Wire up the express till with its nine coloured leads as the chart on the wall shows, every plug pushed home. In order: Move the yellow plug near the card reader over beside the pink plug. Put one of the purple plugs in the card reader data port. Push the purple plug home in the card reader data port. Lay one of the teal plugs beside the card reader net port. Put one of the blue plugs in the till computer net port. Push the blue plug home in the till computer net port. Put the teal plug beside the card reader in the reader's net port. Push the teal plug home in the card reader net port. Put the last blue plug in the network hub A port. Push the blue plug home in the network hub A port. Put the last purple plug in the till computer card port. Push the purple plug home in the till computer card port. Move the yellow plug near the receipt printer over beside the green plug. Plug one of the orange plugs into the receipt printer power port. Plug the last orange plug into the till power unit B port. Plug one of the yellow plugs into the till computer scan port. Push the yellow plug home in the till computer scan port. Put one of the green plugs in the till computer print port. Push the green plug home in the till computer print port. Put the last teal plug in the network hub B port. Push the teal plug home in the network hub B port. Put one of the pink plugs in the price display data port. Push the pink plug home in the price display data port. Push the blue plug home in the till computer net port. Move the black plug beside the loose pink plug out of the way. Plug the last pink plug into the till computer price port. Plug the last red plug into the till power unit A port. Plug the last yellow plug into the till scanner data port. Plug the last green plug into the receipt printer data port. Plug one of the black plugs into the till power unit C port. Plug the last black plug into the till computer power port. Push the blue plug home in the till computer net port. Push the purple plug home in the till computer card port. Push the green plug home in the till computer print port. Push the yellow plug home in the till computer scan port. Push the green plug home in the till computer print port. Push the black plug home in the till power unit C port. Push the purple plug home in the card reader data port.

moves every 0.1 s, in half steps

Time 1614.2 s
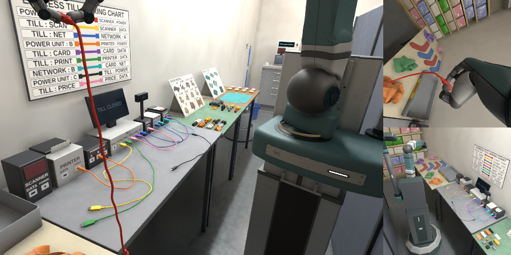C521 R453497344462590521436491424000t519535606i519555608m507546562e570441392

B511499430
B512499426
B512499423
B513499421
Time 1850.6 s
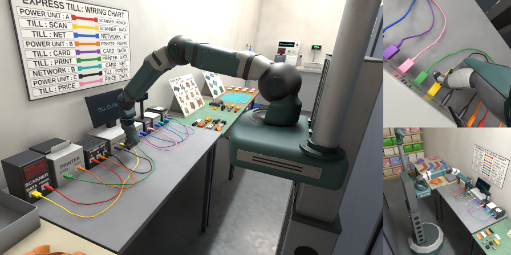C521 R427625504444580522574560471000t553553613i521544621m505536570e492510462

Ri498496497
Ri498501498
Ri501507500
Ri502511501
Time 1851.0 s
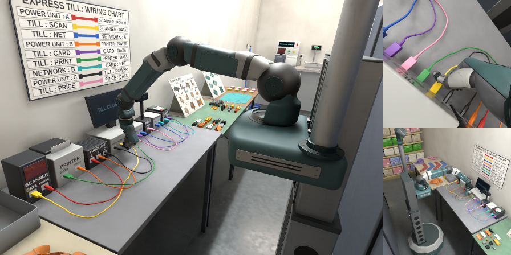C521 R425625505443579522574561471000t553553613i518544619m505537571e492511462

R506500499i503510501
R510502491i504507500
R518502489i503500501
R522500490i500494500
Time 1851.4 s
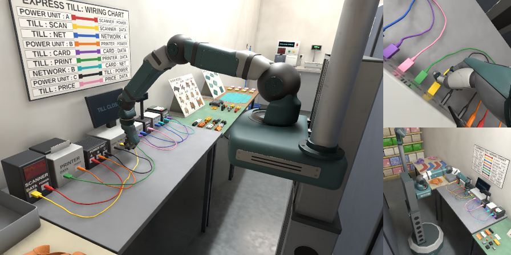C521 R427625504443579522574561471000t553553613i523553620m505537570e492509462

R517498494i498493500
R507500496i498494499
hold
hold
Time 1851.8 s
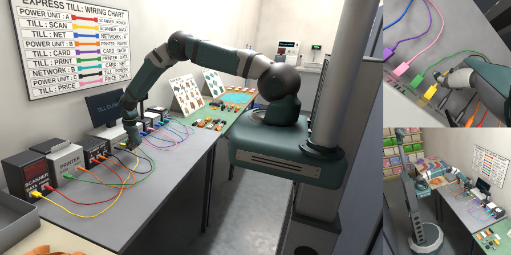C521 R430625503443579522574561471000t553553613i521546620m505537570e493507462

R495500505
R491500513
R489500513
R490502511
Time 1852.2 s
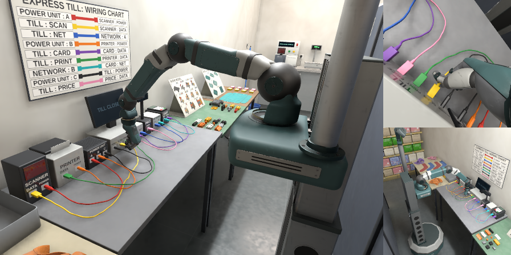C521 R428625505443579522574561471000t553553613i521545619m505537570e492509462

R493500506
R495498503i499500500
R493498504
R493498504i499498500
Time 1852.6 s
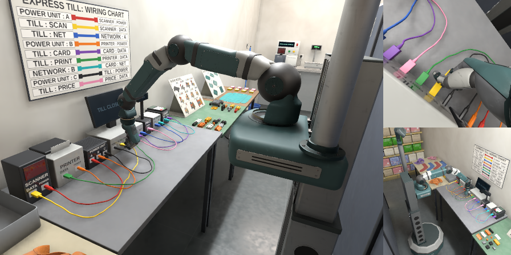C521 R427625505444580522574561471000t553553613i520547620m505537570e492510462

R492498502i499496499
R490500502i500494498
Ri500491496
R493500504i500489493
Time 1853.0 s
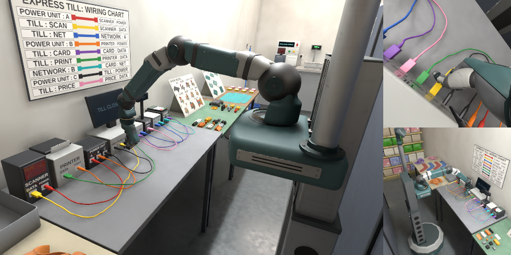C521 R427625505444580522574560471000t553553613i519548621m505537570e492510462

Ri499487491
Ri498488490
Ri496489492
Ri497490493
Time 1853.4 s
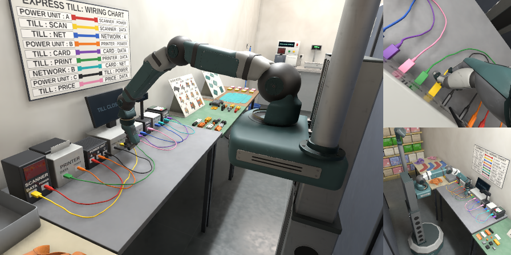C521 R427626505444580522574560471000t553553613i522544618m505537570e492511462

Ri498491495
Ri498491497
Ri499492498
Ri499493499
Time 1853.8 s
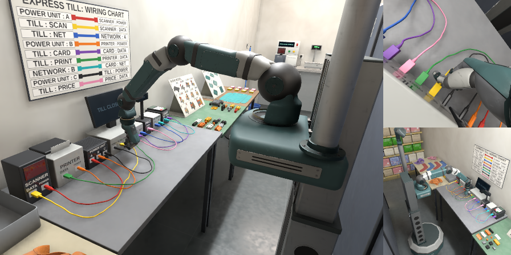C521 R427625505444580522574560471000t553553613i520544619m505537570e492510462

Ri499494499
Ri500495498
Ri502495496
Ri502499497
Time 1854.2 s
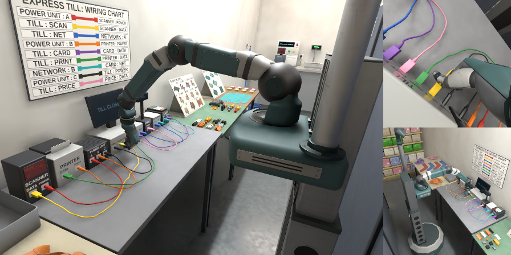C521 R427625505444580522574560471000t553553613i519545621m505537570e492510462

R496502501i502502498
R501502498i502501497
R507500494i501499497
R509492494i500498498
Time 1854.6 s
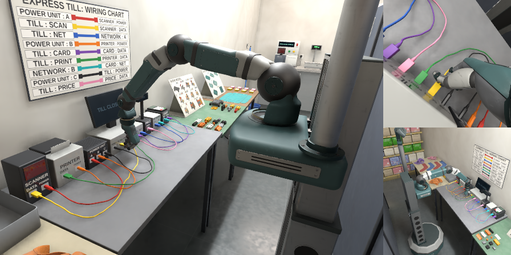C521 R427625504443579522574561471000t553553613i522546617m505537570e492509462

R507480494i499499501
R507474496i499500502
R507476504500502500500i499500502
R510480516500504500500
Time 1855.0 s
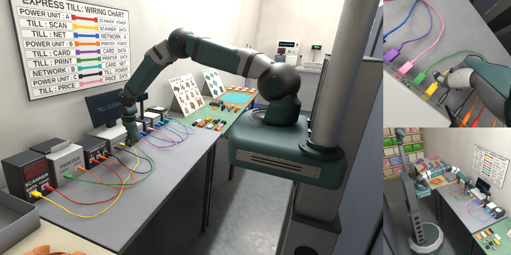C521 R429620504443579523574561471000t553553613i521545619m505537570e493504462

R514484532500504500500i500500501
R518486541500506498500
R518490541500506498500
R514492532500504500500
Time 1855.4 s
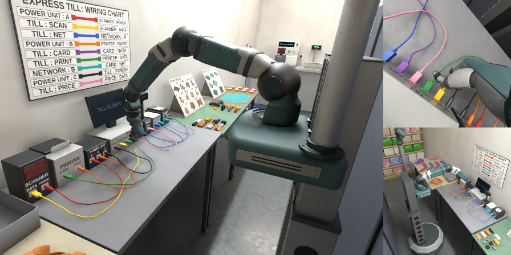C521 R432617511445580525573561468000t553553613i521545620m505537570e496503465

R508496516
hold
R500500500
hold
R500504500
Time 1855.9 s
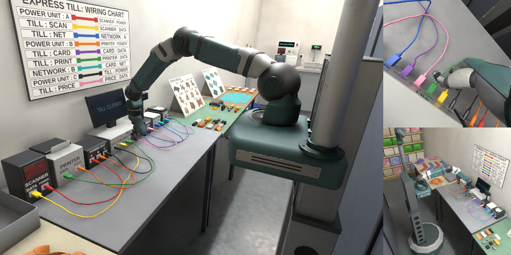C521 R433617514445580525572561467000t553553613i521545620m505537570e496503466

R498514500
R496524501
R496526501
R497526503
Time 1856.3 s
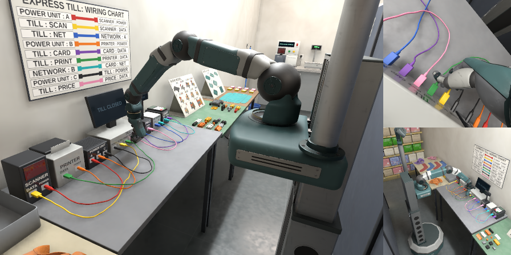C521 R433621514445580525573560467000t553553613i521545620m505537570e496507467

R497522503
R497518503
R495510503
R493506506
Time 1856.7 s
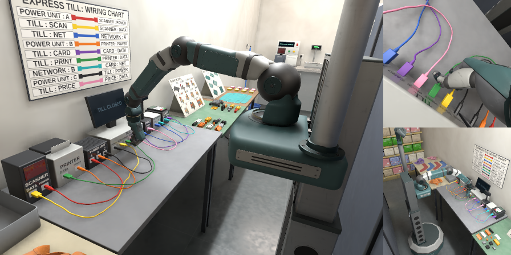C521 R432625514445580525573561467000t553553613i521545620m505537570e495511467

R495502503
R495500503
R493498504i499500500
R491498504i499499499
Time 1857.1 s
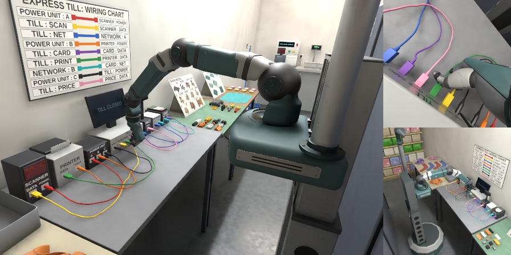C521 R431625515445580525573560467000t553553613i521546620m505537570e495512467

hold
R492500502i500496498
R492500502i500493497
Ri500491496
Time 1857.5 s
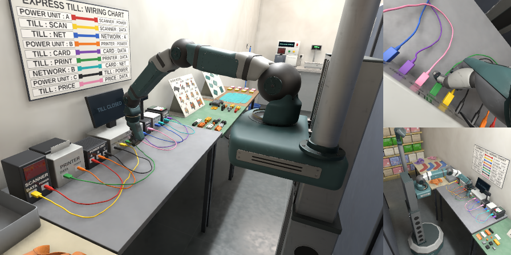C521 R431625515445580525573560467000t553553613i520548620m505537570e495513467

Ri499489495
Ri499488495
Ri498489495
hold
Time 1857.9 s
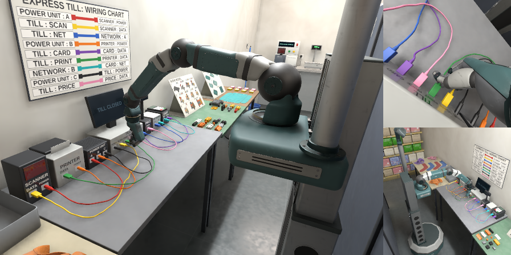C521 R431625514445580525573560467000t553553613i522543619m505537570e495512467

Ri498493496
Ri498495496
R491498506i499498496
R496498501i499499496
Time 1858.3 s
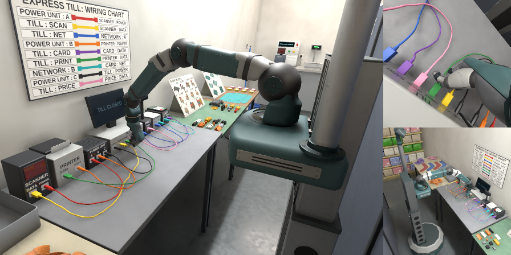C521 R431625514445580525573560467000t553553613i522543619m505537570e494512467

R501496498i498500497
R506494492i498499499
R508486490i498500501
R512472489i499501503
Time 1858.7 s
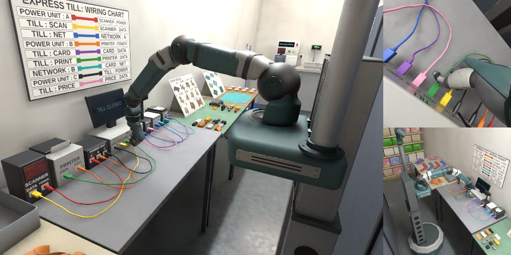C521 R432624513445579525572561467000t553553613i519544617m505537570e495509466

R514460490i501501502
R520456489
R527462483500498500500
R529472476500492500500
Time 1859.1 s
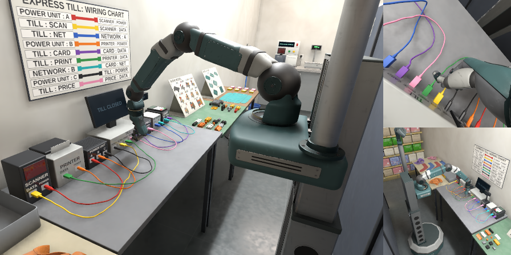C521 R436615510444579525572561468000t553553613i520545619m505536570e497498465

R527482467500484502500
R523492453503472503500
R517500446505458505500
R509502452505446505500
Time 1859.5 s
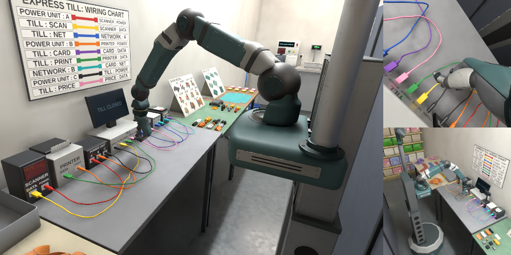C521 R441613500438577515576564485000t553553613i520545619m505536570e500489461

R499502461508436506500
R490500468512426505500
R486500468514420507500
R482500469514422505500
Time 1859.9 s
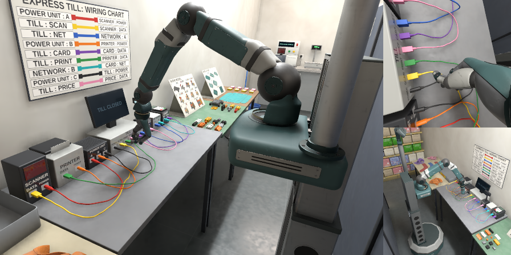C521 R439613493434575490571566523000t553553613i520545619m505536570e500485458

R477500473516430504500
R461502475514436505500
R445504477513444503500
R429506481509458502500
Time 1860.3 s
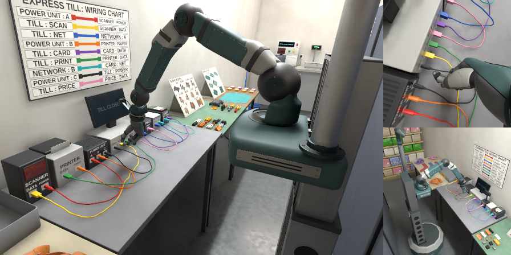C521 R433614486443575466547563561000t553553613i520545619m505536570e497487456

R424506486507472502500
R435504489505480503500
R455502493502488501500
R478502495
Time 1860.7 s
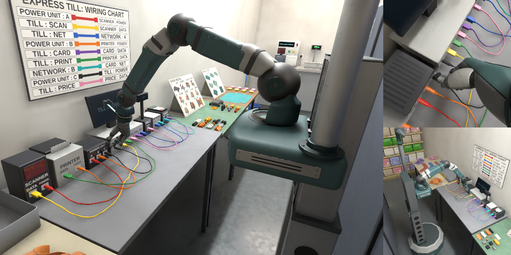C521 R419615483451576458532561572000t550556613i520545619m505536570e493495454

R488500501500498502500t500495500
Rt501492500
Rt502487501
R496500499500502502500t495475507i500518502m501507504
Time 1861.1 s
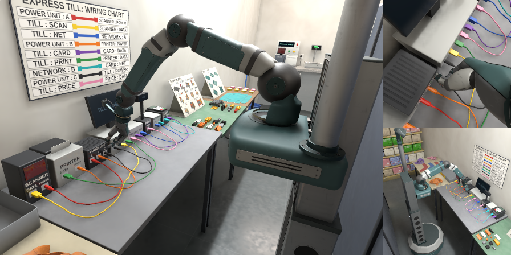C521 R418615483451576458532561573000t547555611i520545619m505536570e492495454

R498502499502508508500t485470506i496532491
R501504498503512514500t474469498i496530488
R505508497502516518500t473478490i496517488
R507506496503516520500t483491490i499500495
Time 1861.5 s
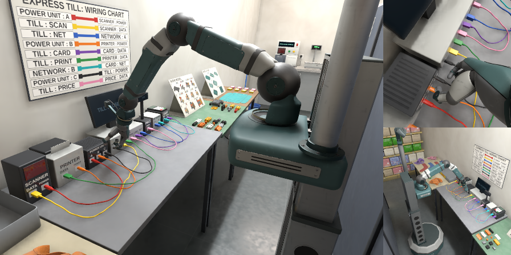C521 R417616483443573462532562572019t529525615i517574610m506543574e493494454

R507508496503516520500t494508494i501492499
R507508496501516520500i501489500
R507510496501516520500t500504498i501496498m500500499
R506508499501516520500t499496500i500499500m499500500
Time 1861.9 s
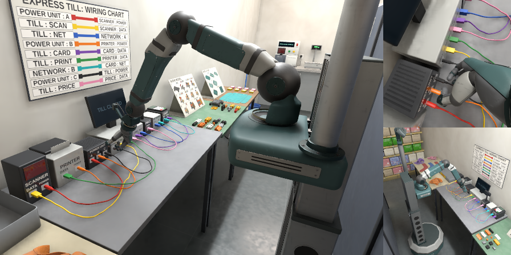C521 R418617482428564472531565569013t518528607i517567608m506543574e493493453

R506508499501514520500t499498500i500498500
R503506497500512516500i500497501
Rt500503500
Rt501505500m501500500
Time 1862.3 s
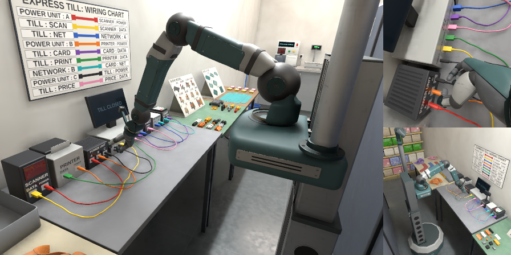C521 R418618482418554479528569567013t517526606i517565608m506543574e492494453

R500500500t501508498i501492497m501500499
Rt501500500i500499500m501500500
Rt501503498i501495498
Rt500499501i499503501
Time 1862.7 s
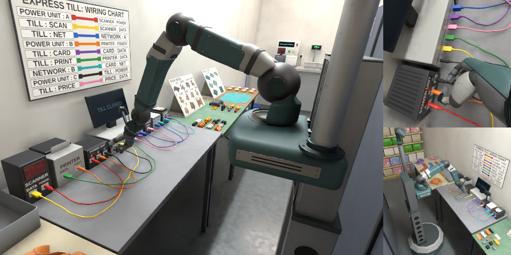C521 R418618482418554479528569567007t518530605i518561607m507543574e492494453

hold
hold
R499512502t500498500i500503500
R497524503t500498500
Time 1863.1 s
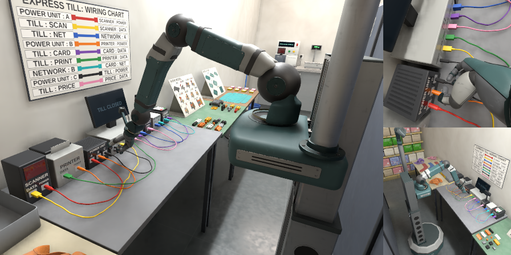C521 R418620482418554479528569567009t518530606i518564607m507543574e492495453

R497528503i500502500
R495524503500502502500
R493520504
R491518504
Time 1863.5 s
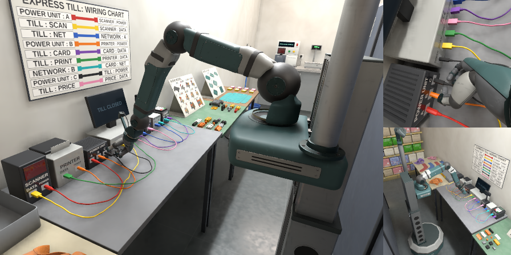C521 R417625483418553480528569566011t518529606i518565607m507543574e490500454

R489514505
R489510505
R487506507500500500500m499500500
R489504507
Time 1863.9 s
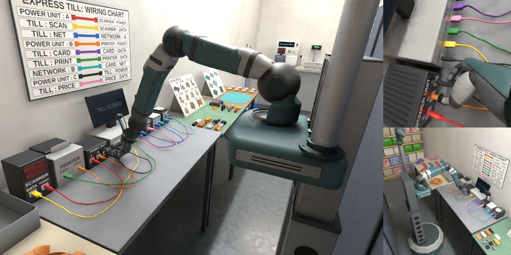C521 R414627484418553479528569566011t518529606i518565607m506543574e489503454

R493502504
Rm500501501
hold
hold
R496500501
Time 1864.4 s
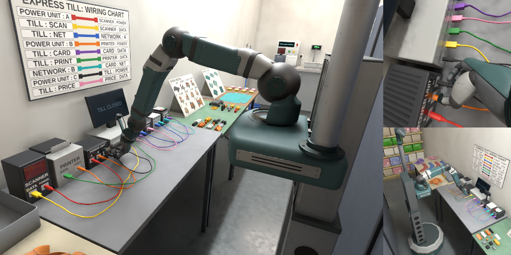C521 R413627484418553479528569566011t518529606i518566607m506544574e489504454

hold
R496500501
hold
Ri499500501
hold
Rt500505500i500495500
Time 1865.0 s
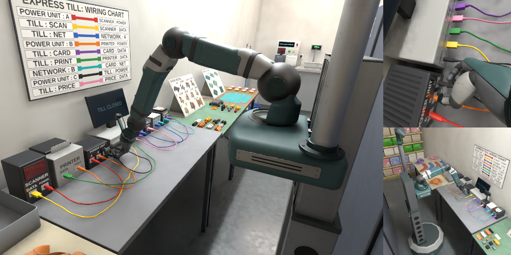C521 R413627485418553480528569566012t518529606i517566608m506544574e489504454

hold
Ri501494499
Rt500501500i501495500
Rt500497500i501495500
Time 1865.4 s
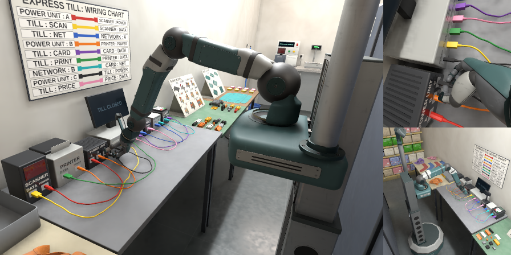C521 R413627485418553479528569566005t518532607i518559608m506544574e489504454

Ri501495500
Ri500495500m500499500
Ri500495500
R500500500t500503499i500498499
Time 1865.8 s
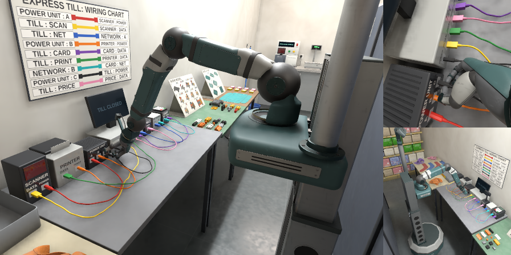C521 R413627485418553479528569566005t518530606i519555609m506543574e489504454

Rt500507498i501495497m500500497
Rt501511496i502492494m500500497
Rt501511495i502490494m500500497
Rt501510496m500500497
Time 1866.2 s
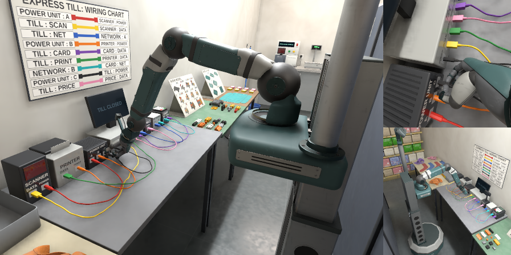C521 R413627485418553479528569566000t518534606i519555608m506543571e489504454

Rm500500497
Ri502489494m500500497
Rm500500497
hold
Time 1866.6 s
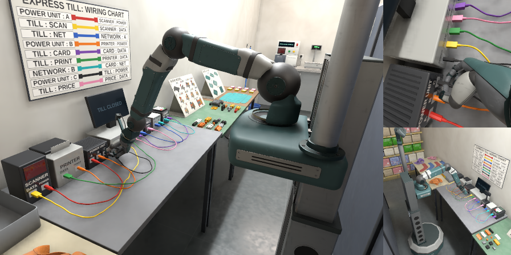C521 R413627485418553479529569566000t518534606i521556609m506543567e489504454

Rm500500497
hold
Rm500500497
hold
hold
Rm500501499
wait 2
Rt502516490i502482487m500501501
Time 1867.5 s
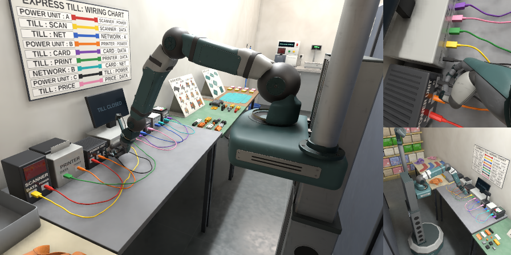C521 R413627485418553479529569566001t518534606i521556609m506544563e489504454

R498496500t503525482i504475478m500500501
Rt504528479i505473475
R498498500t505529479i507472475m500500499
R496498501
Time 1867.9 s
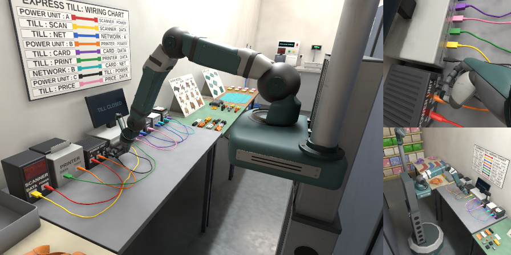C521 R413627485418553479528569566000t517535606i519556609m506545564e489504454

R494498501t505526482i507473478
R492498502t505528479i507471474
Ri508471474
R490496502
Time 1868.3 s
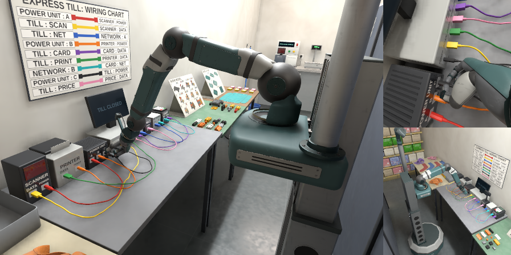C521 R413627485418553479529569566000t517536606i518556609m506545563e489504454

R488496503
hold
R488496503
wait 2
R494498501
R498498500
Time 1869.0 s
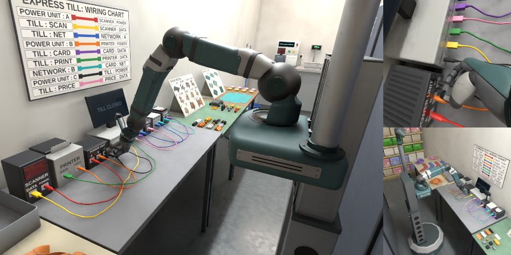C521 R413627485418553480529569566000t517536606i518556609m506545563e489504454

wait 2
Rt504522485i506476481
Rt501508496i502490495
Rt500499500i500501500
Rt500497500i500503500
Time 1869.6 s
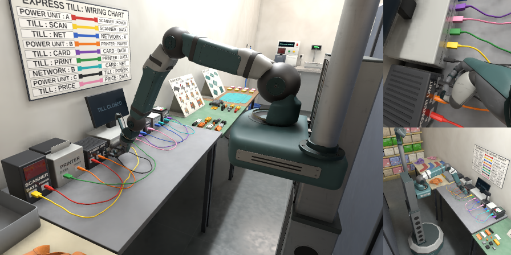C521 R413627485418553480529569566000t517536606i518556610m506545563e489504454

Rt500494501i499505500
R498500500t500491500i499510498m500499505
Rt501495500m500498507
Rt501499499i500504498m500498508
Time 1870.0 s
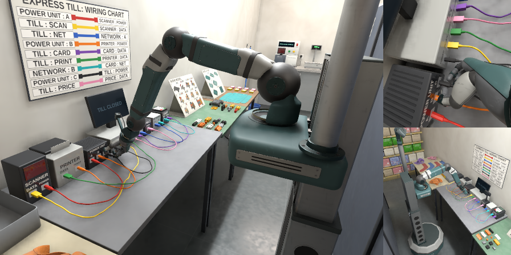C521 R412626485418553479528569566012t517528606i517566608m506543568e489504454

Rm500500506
Rt500501500i500498500m500501504
Rm500501503
hold
Ri500499500m500500502
Rm500500502
R502500500m500500503
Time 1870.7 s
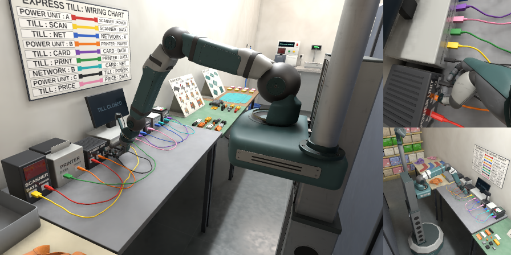C521 R413626485418553479528569566010t517529606i518564608m506543573e489504454

R511498495
R521494493
R524486490m499501501
R524474490m500501499
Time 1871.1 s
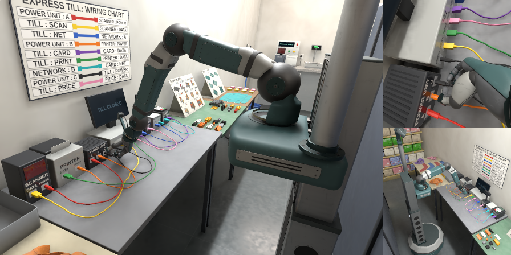C521 R416625484418553480528569566010t517529606i518564608m506543576e490501454

R528456489
R532446486m500500499
R530448486
R522456488
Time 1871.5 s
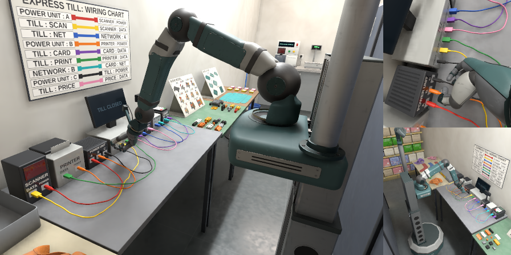C521 R423615481418553480528569567010t517529606i518564608m506544575e494490452

R513476493
hold
hold
hold
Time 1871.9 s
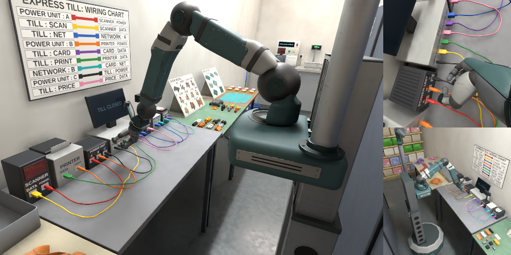C521 R424612480418553480528569566010t517529606i518564608m506544575e496486452

hold
hold
R505498480495500497500
R514498457492502492500
R517496430487502489500
